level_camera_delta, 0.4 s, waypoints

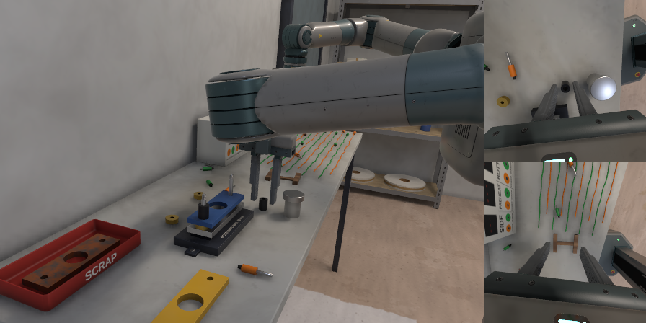R 159 227 1153, 0 100 0, 93 0 -37, 72. L 74 361 882, 0 100 0, 93 0 -37, 38. Base. Camera 1194, 2 29 96, 100 -6 0

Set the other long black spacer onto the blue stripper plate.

R500500500 L500503500500500500462
